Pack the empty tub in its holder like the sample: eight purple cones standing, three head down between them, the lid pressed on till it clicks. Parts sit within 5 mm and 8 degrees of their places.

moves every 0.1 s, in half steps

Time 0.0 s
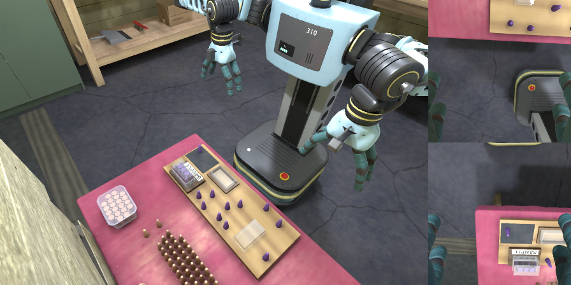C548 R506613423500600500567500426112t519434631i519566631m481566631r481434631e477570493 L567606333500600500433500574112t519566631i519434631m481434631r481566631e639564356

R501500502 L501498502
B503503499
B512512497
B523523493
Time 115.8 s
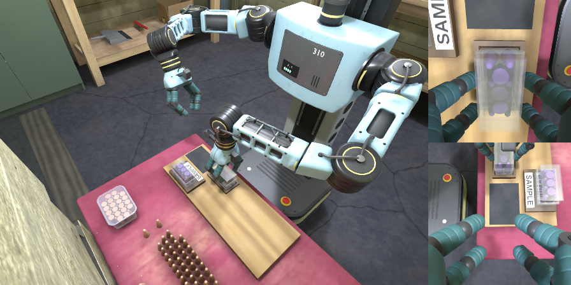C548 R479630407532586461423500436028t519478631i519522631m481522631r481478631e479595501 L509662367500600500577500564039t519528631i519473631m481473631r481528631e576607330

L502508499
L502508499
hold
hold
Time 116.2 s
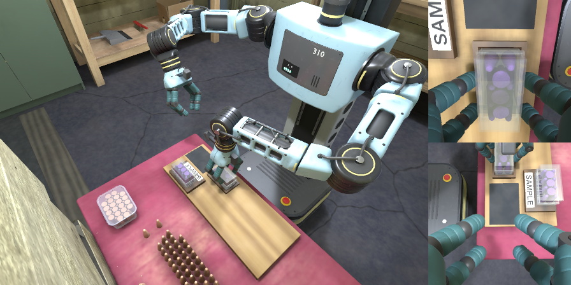C548 R479630407532586461423500436028t519478631i519522631m481522631r481478631e479595501 L508663367500600500577500564039t519528631i519473631m481473631r481528631e576608330

hold
L503506501
L503512501
L503516501
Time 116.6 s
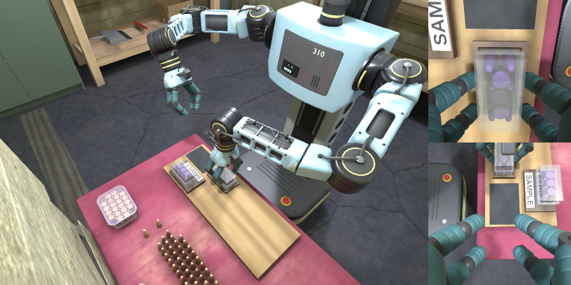C548 R479630407532586461423500436028t519478631i519522631m481522631r481478631e479595501 L509664367500600500577500564039t519528630i519473631m481473631r481527631e576608330

L502520499
L502524499
L502526499
L502526499
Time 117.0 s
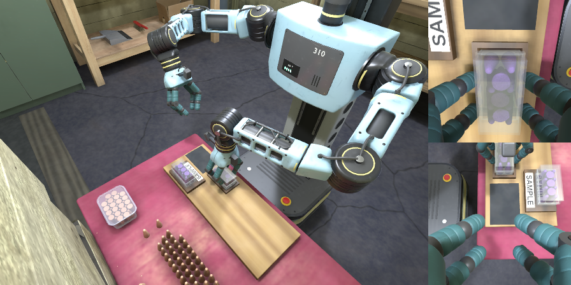C548 R479630407532586461423500436028t519478631i519522631m481522631r481478631e479595501 L508664367499600500577501564039t519528630i519473631m481473630r481527631e576608330

L502524499
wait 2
L502516499
L504508499
L504502499
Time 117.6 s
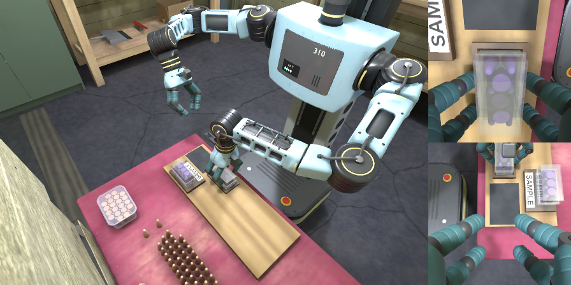C548 R479630407532586461423500436028t519478631i519522631m481522631r481478631e479595501 L508665367500600500577500564039t519528630i519473631m481473630r481528630e576609330

L502496499
L503496501
L503496501e497492499
hold
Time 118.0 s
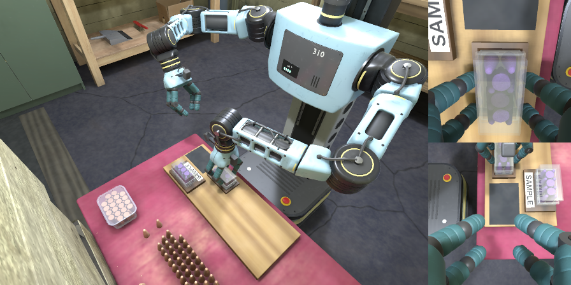C548 R479630407532586461423500436028t519478631i519522631m481522631r481478631e479595501 L508664367500600500577500564039t519528630i519473631m481472630r481528631e576608330

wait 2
Lt500495499i500509498m500508498r500492498
Lt500498500i500503500m500503500r500497500
Lt500501500i500499500m500499500r500501500
Lt500503500i500497500m500497500r500503500
Lt500505500i500495500m500495500r500505500
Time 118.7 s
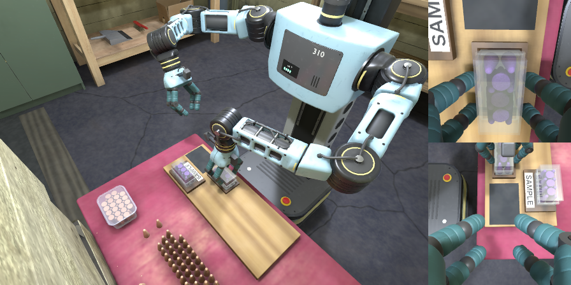C548 R479630407532586461423500436028t519478631i519522631m481522631r481478631e479595501 L508664367500600500577500564043t519529631i519471631m481471631r481529631e576607330

Lt500515500i500485500m500485500r500515500
Lt500512500i500487500m500487500r500513500
Lt500508500m500491500
hold
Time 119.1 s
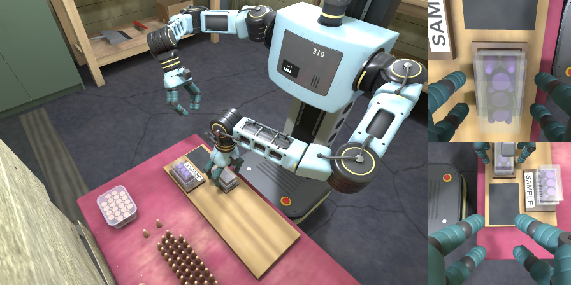C548 R479630407532586461423500436028t519478631i519522631m481522631r481478631e479595501 L508664367500600500577500564068t519542631i519458631m481458631r481542631e576607330

Lr500501500
hold
hold
L502496499
L502482499
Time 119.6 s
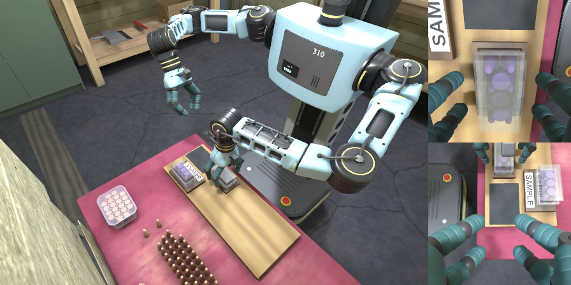C548 R479630407532586461423500436028t519478631i519522631m481522631r481478631e479595501 L508664367500600500577500564070t519543631i519457631m481458631r481543631e576607330

L504462499
L511432494
L523410488
L543402476
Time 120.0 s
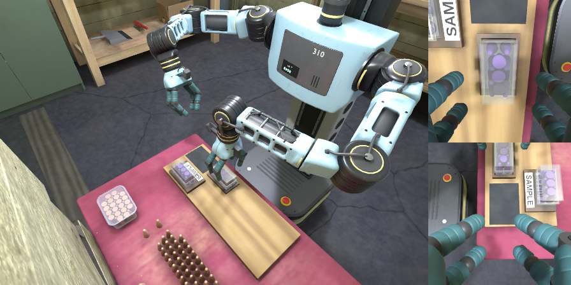C548 R479630407532586461423500436028t519478631i519522631m481522631r481478631e479595501 L511652366499600500577501564070t519543631i519457631m481458631r481543631e577604328

L562406465
L573412460
L575418459e562452459
L562434465e556444466
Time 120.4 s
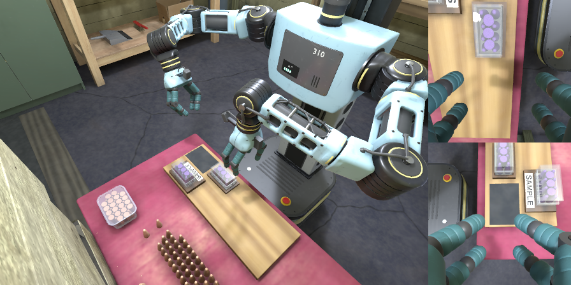C548 R479630407532586461423500436028t519478631i519522631m481522631r481478631e479595501 L523636359499600500577501564070t519543631i519457631m481458631r481543631e586597321

L546452475
L527474486
hold
hold
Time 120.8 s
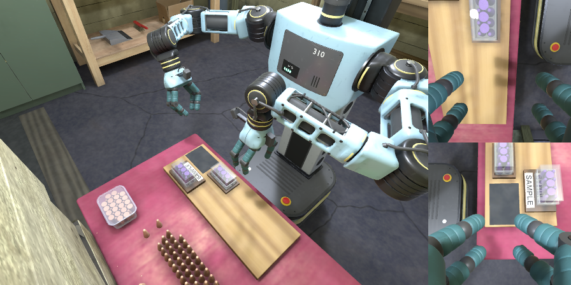C548 R479630407532586461423500436028t519478631i519522631m481522631r481478631e479595501 L527632356499600500577501564070t519543631i519457631m481458631r481543631e592592318

hold
hold
hold
hold
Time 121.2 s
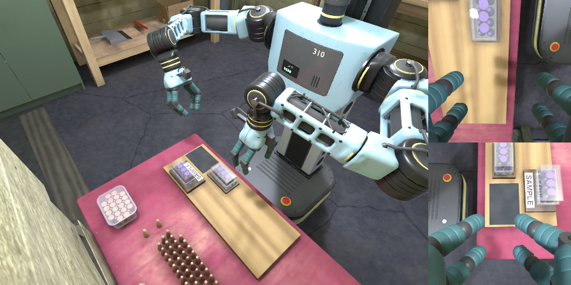C548 R479630407532586461423500436028t519478631i519522631m481522631r481478631e479595501 L527632356500600500577500564070t519543631i519457631m481458631r481543631e591592318

hold
hold
hold
hold
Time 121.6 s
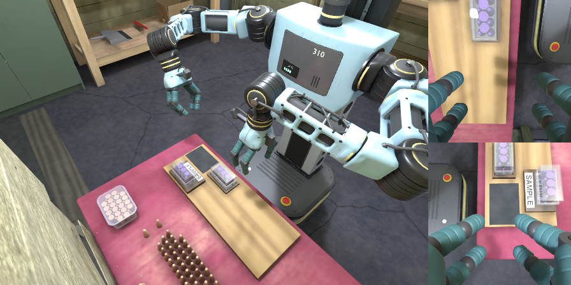C548 R479630407532586461423500436028t519478631i519522631m481522631r481478631e479595501 L527632356500600500577500564070t519543631i519457631m481458631r481543631e591592318

done
